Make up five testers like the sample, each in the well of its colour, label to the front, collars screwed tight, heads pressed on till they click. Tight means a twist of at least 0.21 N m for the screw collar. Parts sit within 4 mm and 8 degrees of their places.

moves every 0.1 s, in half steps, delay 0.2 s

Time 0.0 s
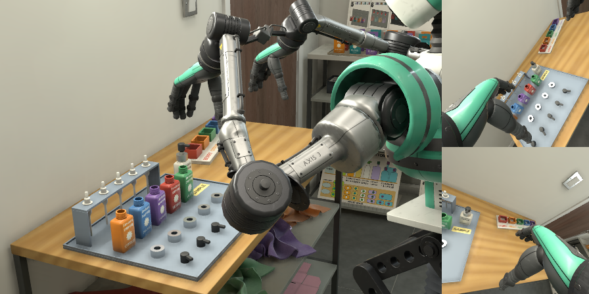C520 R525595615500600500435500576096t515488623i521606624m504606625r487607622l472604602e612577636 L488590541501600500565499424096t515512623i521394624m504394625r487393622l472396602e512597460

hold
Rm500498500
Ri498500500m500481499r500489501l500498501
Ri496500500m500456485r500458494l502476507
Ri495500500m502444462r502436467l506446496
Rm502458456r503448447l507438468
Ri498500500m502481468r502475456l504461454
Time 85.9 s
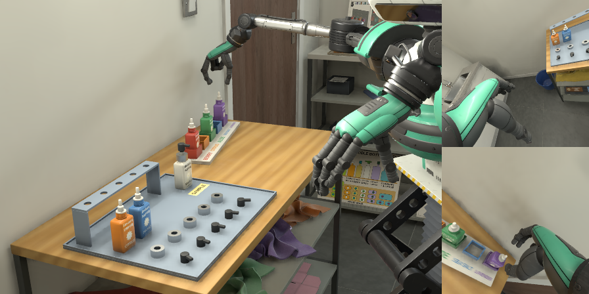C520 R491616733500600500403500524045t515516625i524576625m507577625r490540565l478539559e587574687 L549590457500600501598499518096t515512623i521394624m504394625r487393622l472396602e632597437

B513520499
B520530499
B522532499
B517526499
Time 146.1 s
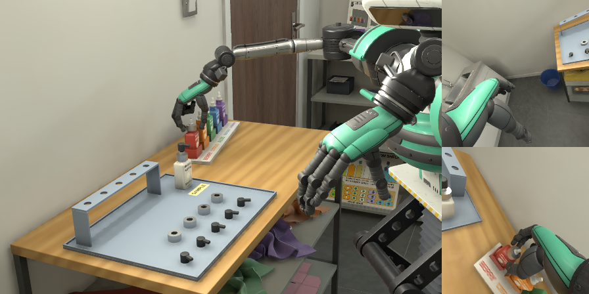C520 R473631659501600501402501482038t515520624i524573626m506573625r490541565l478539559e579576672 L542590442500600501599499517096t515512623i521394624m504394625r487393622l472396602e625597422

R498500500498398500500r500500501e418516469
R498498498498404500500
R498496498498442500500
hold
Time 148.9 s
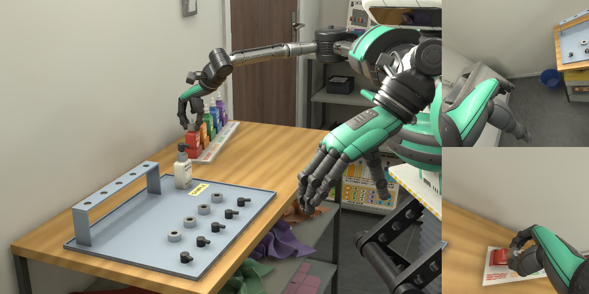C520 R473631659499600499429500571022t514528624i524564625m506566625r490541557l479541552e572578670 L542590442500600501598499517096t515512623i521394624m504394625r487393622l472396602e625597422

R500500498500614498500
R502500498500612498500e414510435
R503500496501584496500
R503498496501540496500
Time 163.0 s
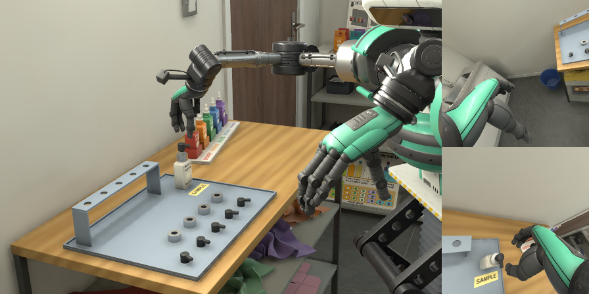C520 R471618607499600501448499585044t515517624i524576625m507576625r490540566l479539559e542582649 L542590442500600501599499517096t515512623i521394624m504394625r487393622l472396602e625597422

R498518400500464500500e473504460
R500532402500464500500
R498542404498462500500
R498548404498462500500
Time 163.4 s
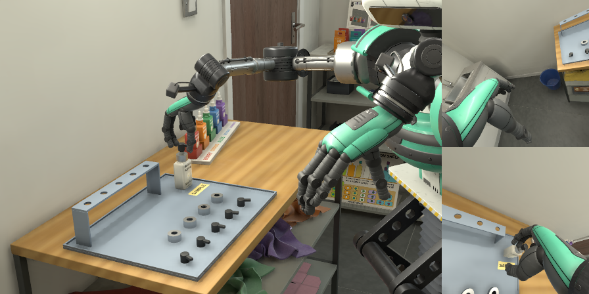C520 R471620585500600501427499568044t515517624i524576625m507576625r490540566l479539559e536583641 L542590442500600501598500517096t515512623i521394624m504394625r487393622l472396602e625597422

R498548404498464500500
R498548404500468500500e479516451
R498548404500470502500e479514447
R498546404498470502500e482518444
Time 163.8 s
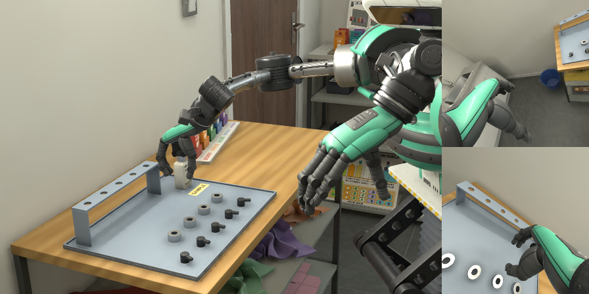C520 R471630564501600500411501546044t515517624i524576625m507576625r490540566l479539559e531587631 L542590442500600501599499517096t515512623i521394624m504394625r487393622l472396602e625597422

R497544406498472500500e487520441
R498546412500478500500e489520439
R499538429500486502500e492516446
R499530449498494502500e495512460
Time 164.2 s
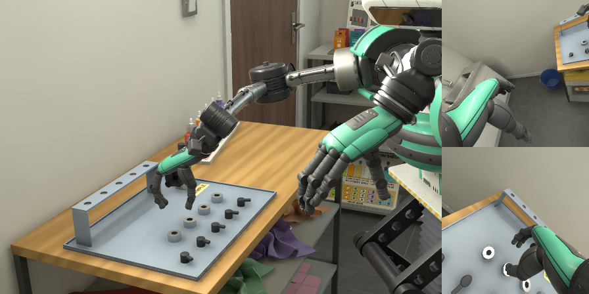C520 R470640544501600500404501527044t515517624i524576625m507576625r490540566l479539559e527591619 L542590442500600501598500517096t515512623i521394624m504394625r487393622l472396602e625597422

R499516473498498502500e498508477
R499506492
R500500500
hold
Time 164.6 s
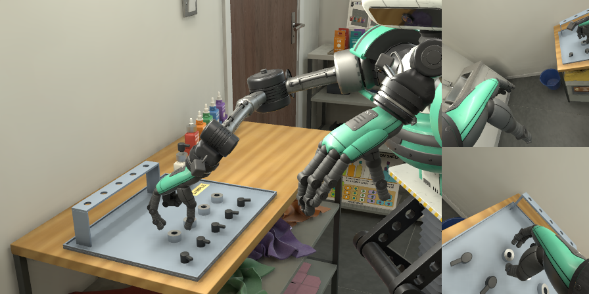C520 R470646535500600500402500522044t515517624i524576625m507576625r490540566l479539559e526594610 L542590442500600501599499517096t515512623i521394624m504394625r487393622l472396602e625597422

hold
R500508500
R500520502
R500526502
R500526502
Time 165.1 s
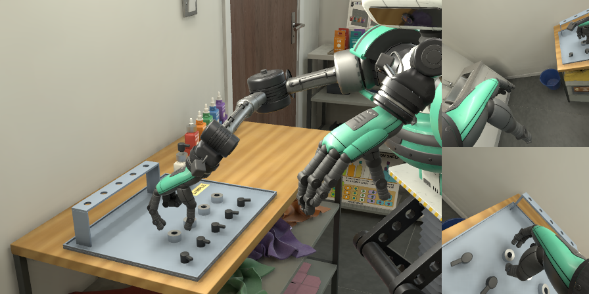C520 R470646534500600500402500522044t515517624i524576625m507576625r490540566l479539559e526594609 L542590442500600501599499517096t515512623i521394624m504394625r487393622l472396602e625597422

R502518500
R502508500
R500500500
hold
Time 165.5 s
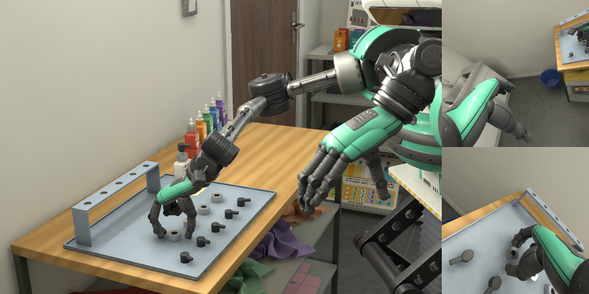C520 R470651535500600500402500522044t515517624i524576625m507576625r490540566l479539559e527596609 L542590442500600501599499517096t515512623i521394624m504394625r487393622l472396602e625597422

Rt500501500m500499500
Rt500505500i500496500m500496500
R498498500
Ri500496500m500496500
Rt500504500i500496500m500496500
Ri500496500m500496500
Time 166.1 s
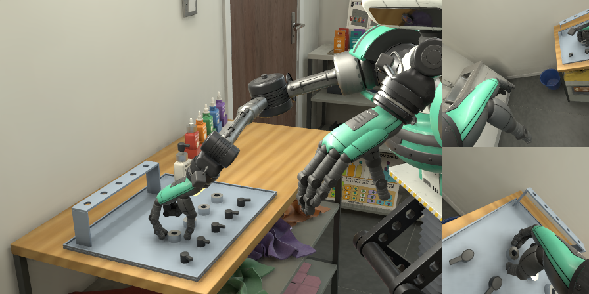C520 R470652535500600500402500522037t515521624i524573625m507573625r490540566l479539559e527596609 L542590442500600501599499517096t515512623i521394624m504394625r487393622l472396602e625597422

Rt500504500i500496500m500496500
Rt500504500i500496500m500496500
Rt500504500i500496500m500496500
Rt500504500i500496500m500496500
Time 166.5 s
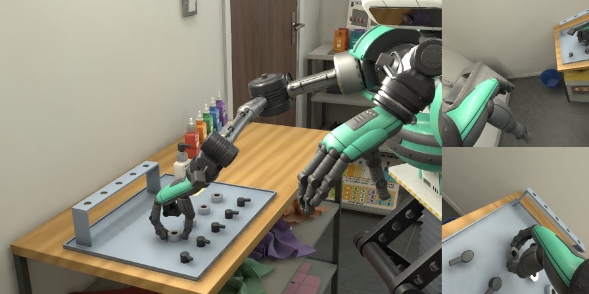C520 R470651535500600500402500522029t515524624i523568625m507568625r490540566l479539559e527596609 L542590442500600501599499517096t515512623i521394624m504394625r487393622l472396602e625597422

Rt500499500i500496500m500501500
Rt500504499i500499499m500499499
Rt501509498i500498499m499496499r500500498l500500499
Rt501512497i499497499m499495498r500500497l500500497
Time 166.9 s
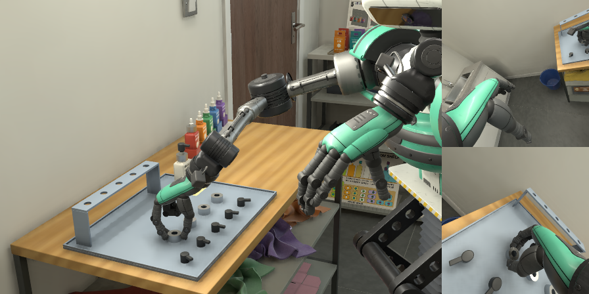C520 R470651535500600500402500522025t515526625i524565626m507566625r490540566l479539559e527596609 L542590442500600501599499517096t515512623i521394624m504394625r487393622l472396602e625597422

Rt501509498m500496499
R501488504t501509498m500495498r500500497
R501470508500498500500i500495499r500500497l501501498
R501454529500492500500l501501498
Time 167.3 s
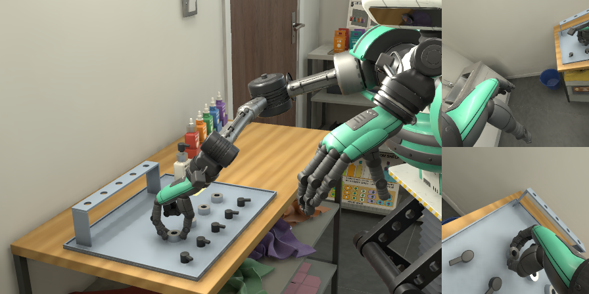C520 R470651535500600500402500522023t515528624i523566625m506566625r490540563l479540557e527596609 L542590442500600501599499517096t515512623i521394624m504394625r487393622l472396602e625597422

R504446556500486500500r500500497l501501498e508472569
R505446582500482500500t500510498i499495499l500500498e517468593
R505448594500478498500t501512497m500494498r500501497l500500498e530470603
R506452599500474498500i499494498l500500498e540474603
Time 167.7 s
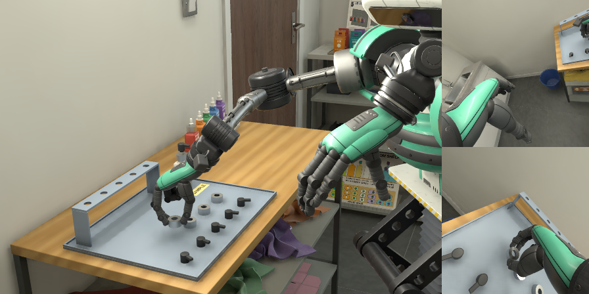C520 R470643541500600500401500517023t515527624i524565625m506566625r490540560l479540554e527593617 L542590442500600501599499517096t515512623i521394624m504394625r487393622l472396602e625597422

R506452599500472500500t501513497m500493498r500501498l500501498e548474601
R506454601500472500500r500501498e556474594
R506454601500472498500e561472587
R504452598500470498500
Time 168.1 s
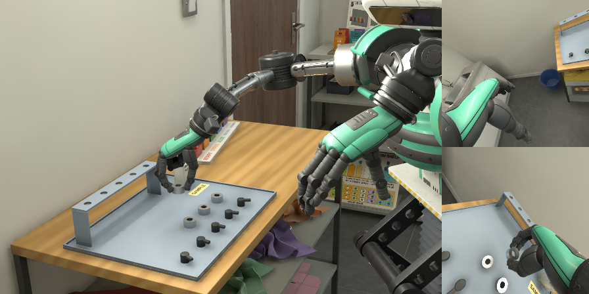C520 R471633561499600500400499498022t515528624i524565625m506566625r490541557l479541552e535587639 L542590442500600501599499517096t515512623i521394624m504394625r487393622l472396602e625597422

R506454599500468498500r499502499
R506454601498468500500
R505460603498468500500
R505472607500468498500
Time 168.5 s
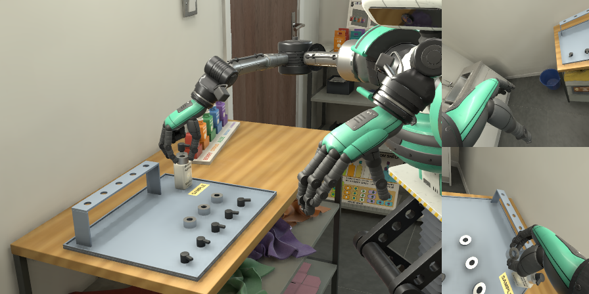C520 R472623582500600500403500476022t515528624i524564625m507566625r490542556l478541551e549581656 L542590442500600501599499517096t515512623i521394624m504394625r487393622l472396602e625597422

R504482609500466498500
R506488609500466500500
R506490609500466500500
R506490609502468500500
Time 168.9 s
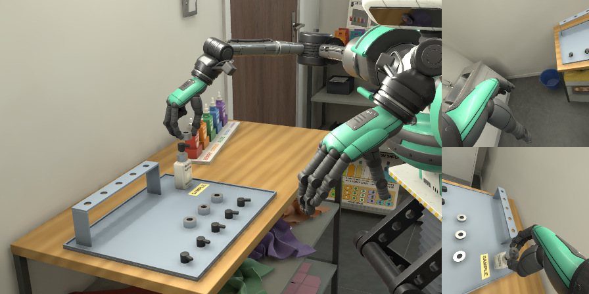C520 R473616605500600500411500454022t515528624i524564625m507566625r490543556l478541551e563578665 L542590442500600501599499517096t515512623i521394624m504394625r487393622l472396602e625597422

R506490609502468500500
R506490609500468498500
R506490609500468498500
R506490609500470500500
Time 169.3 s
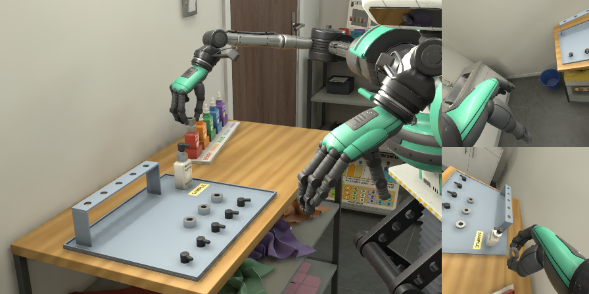C520 R474614628500600500425500434022t515528624i524564625m507566625r490543556l478541551e571577669 L542590442500600501599500517096t515512623i521394624m504394625r487393622l472396602e625597422

R506490609500472500500
R506488609502474498500
R504490609502476498500e455494479
R504504600502478498500
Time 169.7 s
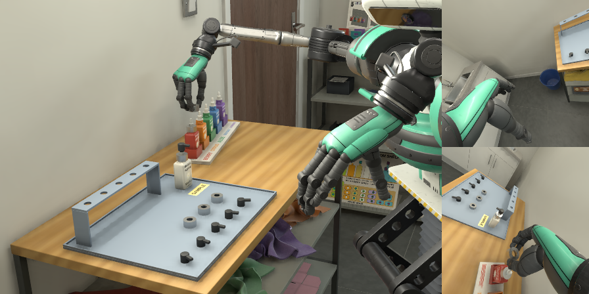C520 R476612652500600499441499419022t515528624i524564625m507566625r490543556l478541551e569577668 L542590442500600501599500517096t515512623i521394624m504394625r487393622l472396602e625597422

R504524588502482500500
R505540562502488498500
R502540535
R501528514
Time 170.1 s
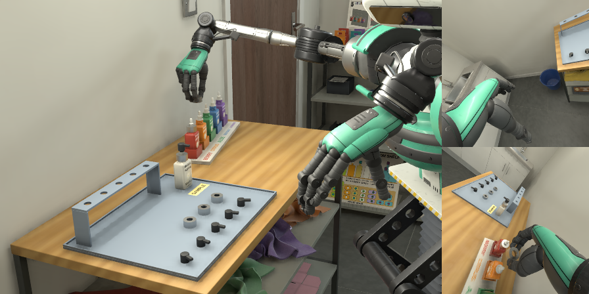C520 R477613673500600499455499411022t515528624i524564625m507566625r490543556l478541551e559576663 L542590442500600501598500517096t515512623i521394624m504394625r487393622l472396602e625597422

R501512504
R500502500502500500500
R500500500
hold
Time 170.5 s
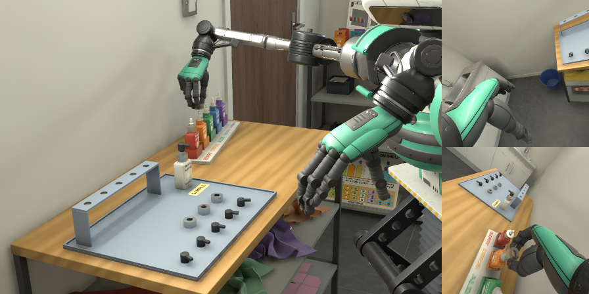C520 R477619678500600499456500410022t515528624i524564625m507566625r490543556l478541551e555578661 L542590442500600501599499517096t515512623i521394624m504394625r487393622l472396602e625597422

R502508500
R504518499
R502528498
R500532498
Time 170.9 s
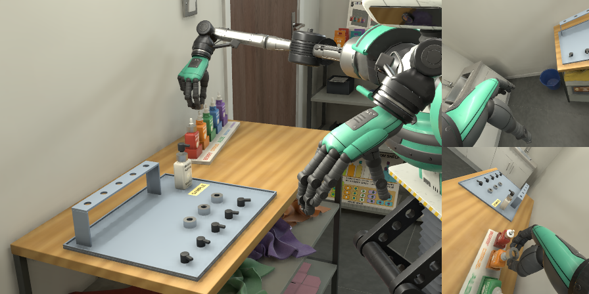C520 R477620678500600500457500410022t515528624i524564625m507566625r490543556l478541551e556578661 L542590442500600501599499517096t515512623i521394624m504394625r487393622l472396602e625597422

R498532500
R498528500
R498518500
hold
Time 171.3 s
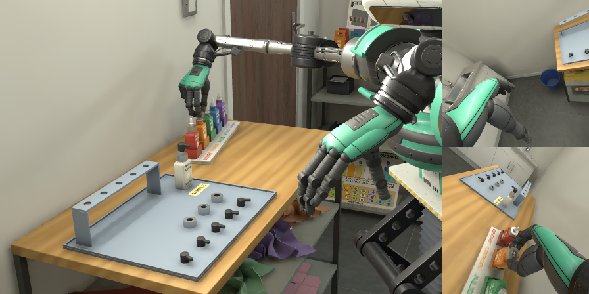C520 R477626677500600500457500410022t515528624i524564625m507566625r490543556l478541551e557580662 L542590442500600501599499517096t515512623i521394624m504394625r487393622l472396602e625597422

hold
hold
R500500500500526500500
R500500500500556500500t501514496m500492497
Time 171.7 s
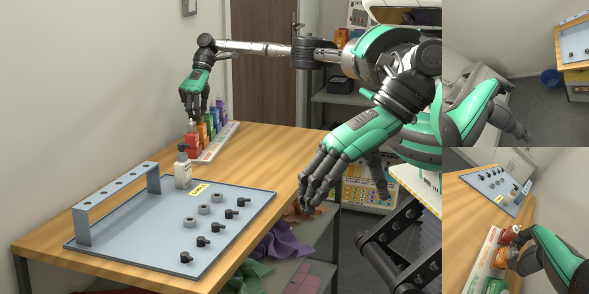C520 R477629677500600500457500410022t515528624i524564625m507565625r490543556l478541551e556581661 L542590442500600501599500517096t515512623i521394624m504394625r487393622l472396602e625597422

R504500503500584500500
R504500503500600502500t502515496
R502500500500600502500
R502502498500592502500
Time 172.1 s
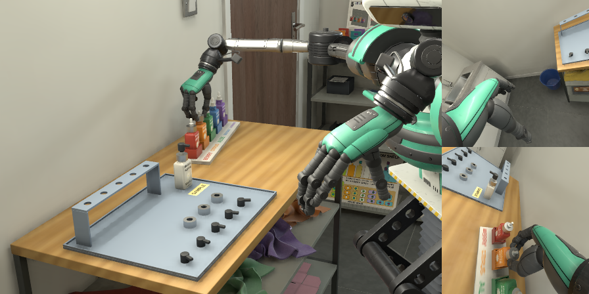C520 R477629678501600500421501438022t514528624i524564625m507566625r490543556l478541551e569579669 L542590442500600501599499517096t515512623i521394624m504394625r487393622l472396602e625597422

R500502498500588502500e547484511
R502500498500586502500
R502502500500586500500
R500502500502592500500
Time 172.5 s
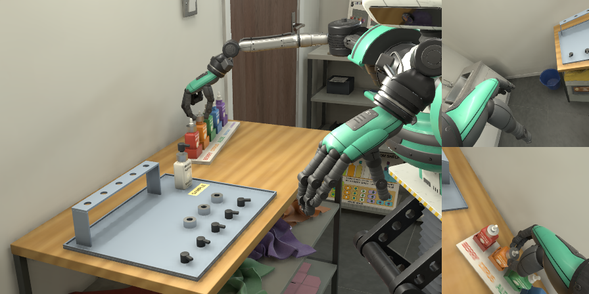C520 R477629677500600499400500501022t514528624i524564625m507566625r490543556l478541551e584573673 L542590442500600501599499517096t515512623i521394624m504394625r487393622l472396602e625597422

R500500500502598500500
R500500500502604500500
R500502500502610500500
R500502500502614500500
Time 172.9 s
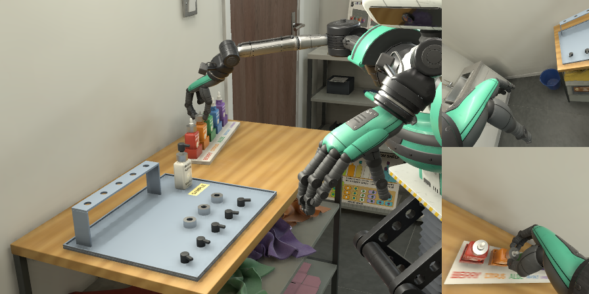C520 R477629677500600499423500563022t515528624i524564625m507566625r490543556l478541551e583573672 L542590442500600501598499517096t515512623i521394624m504394625r487393622l472396602e625597422

R500500500500614498500
R500500500500614498500t503514496i498494499m499492497e401536451
R500500500502612498500
R500500498502584498500
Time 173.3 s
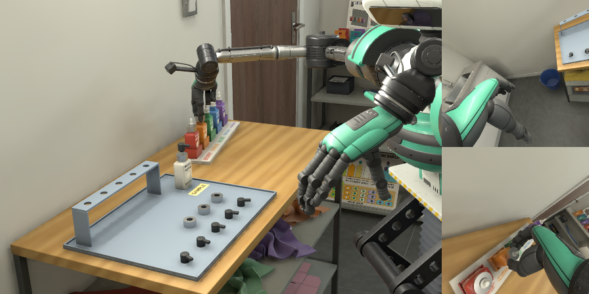C520 R477629677499600499493501600022t515528624i524564625m507566625r490543556l478541551e567581667 L542590442500600501598500517096t515512623i521394624m504394625r487393622l472396602e625597422

R501500496500540498500
R502500498
hold
hold
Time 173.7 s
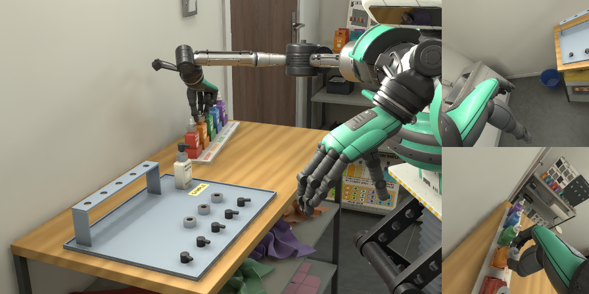C520 R477629677499600500540501591022t516528624i523565625m507566625r490543556l478541551e553585658 L542590442500600501599499517096t515512623i521394624m504394625r487393622l472396602e625597422

R500500500
Rt501506499i500497499m500496499
R500500500500496500500t500499500i500501500m500501500
R500500500500478500500
R500500500500454500500t500499500i500502500m500502500
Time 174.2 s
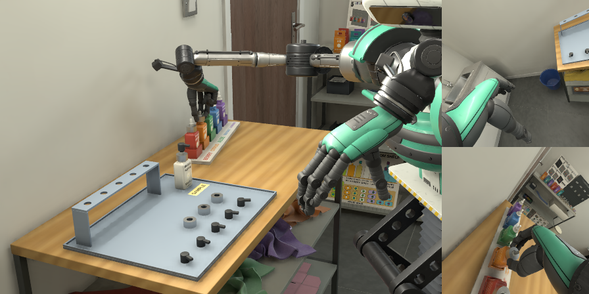C520 R477629677500600500540500592023t516527624i523565625m507566625r490543556l478541551e553585658 L542590442500600501598499517096t515512623i521394624m504394625r487393622l472396602e625597422

R500500502500424500500t500498500i500502500m500502500
R500500502500400500500t500497500i500503500m500503500
R502500500500388500500t499495500i500506500m500505500r500499502l501498502
R502498498498386500500i500505500r500498506l501498505
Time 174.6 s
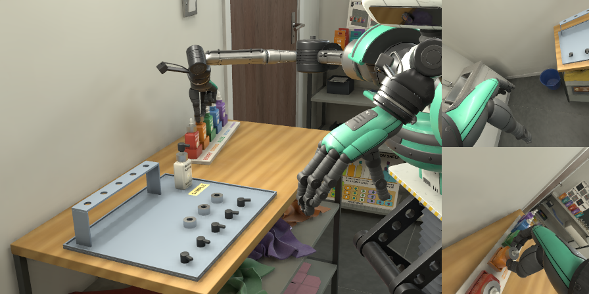C520 R477629677500600500499500600028t516525624i523568625m507568625r490543556l478541551e560583664 L542590442500600501599499517096t515512623i521394624m504394625r487393622l472396602e625597422

R502498498498386500500r500498504l500499504
R500498500498388502500r500499507l500499503e570466519
R500498500498398502500r500499505l500500502
R500498502498408502500r500499505
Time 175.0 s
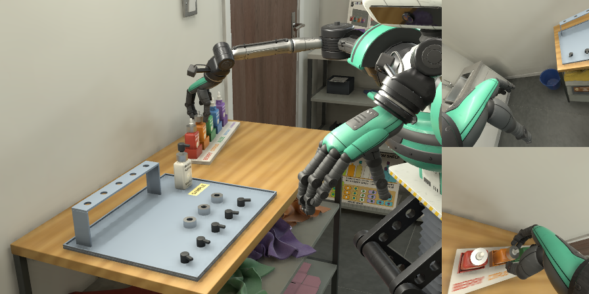C520 R477630677501600500425501567037t515521624i523573626m507573625r490541560l478540555e579575672 L542590442500600501599499517096t515512623i521394624m504394625r487393622l472396602e625597422

R499498504498414502500r500500502l501500502
R499498504498414502500r500500501
R497498504498414502500l500500502
R498498502498410502500l500500502
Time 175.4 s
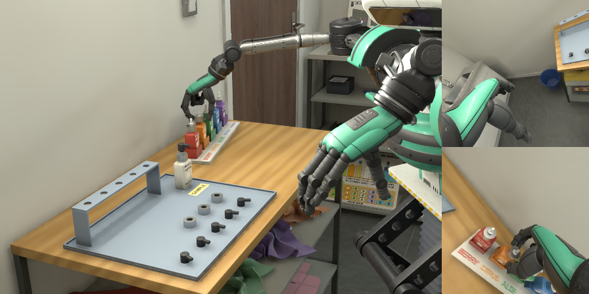C520 R477630677501600500400501505037t515521624i523573626m507573625r490540566l479539557e585572673 L542590442500600501599499517096t515512623i521394624m504394625r487393622l472396602e625597422

R498500502500404502500
R498500500500404502500
R498500500500408500500
R498500500500416498500e388520447
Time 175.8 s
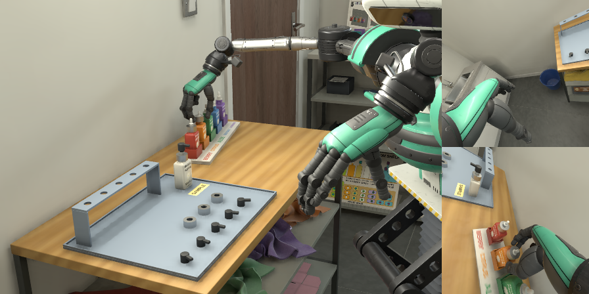C520 R477629677500600500419500441037t515520624i523573626m507573625r490540566l478539559e577576671 L542590442500600501599500517096t515512623i521394624m504394625r487393622l472396602e625597422

R500500498500446498500
R500496498500478498500
R504500501
hold
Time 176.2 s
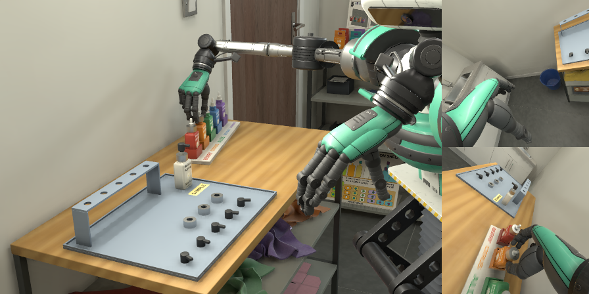C520 R477630677500600500456500410037t515520624i523573626m507573625r490540566l478539560e558581662 L542590442500600501599499517096t515512623i521394624m504394625r487393622l472396602e625597422

hold
hold
hold
R498500500
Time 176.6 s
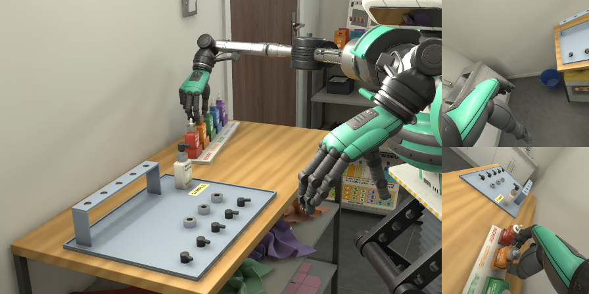C520 R477629677500600500457500410037t515520624i523573626m507573625r490540566l478539560e556581662 L542590442500600501599500517096t515512623i521394624m504394625r487393622l472396602e625597422

hold
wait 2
R502500502t500505500i500495500m500495500
hold
Rt500505500i500495500m500495500
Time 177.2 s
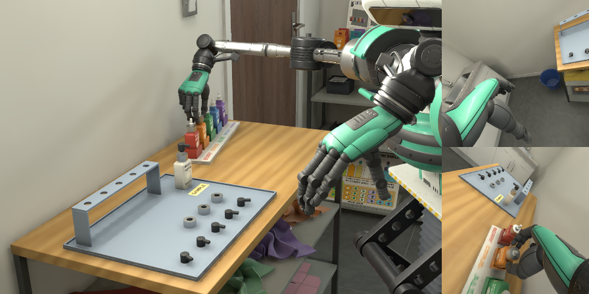C520 R477630677500600500457500410037t515520624i523573626m507573625r490540566l478539560e556581661 L542590442500600501599499517096t515512623i521394624m504394625r487393622l472396602e625597422

Rt500504500i500495500m500495500
Rt500504500i500495500m500495500
Rt500504500i500494500m499500500
Rt500499500i500494500m500501500
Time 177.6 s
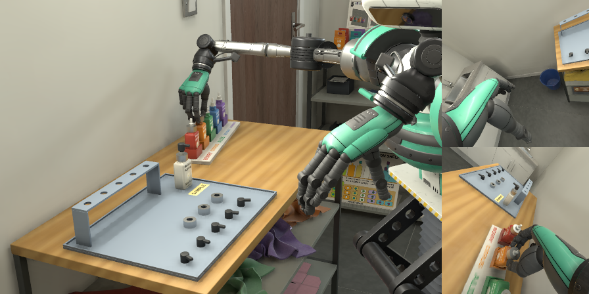C520 R477630677500600500457500410026t515526624i523567626m507567625r490540566l478539560e556581661 L542590442500600501599499517096t515512623i521394624m504394625r487393622l472396602e625597422

R500500500500504500500t500506499i500498499m500497499
R500500502500526500500t501511497i499496498m500494498r500500497l501500497
R500500502500554500500t501509498i500498499m500495499
R502500502502582502500r500500497
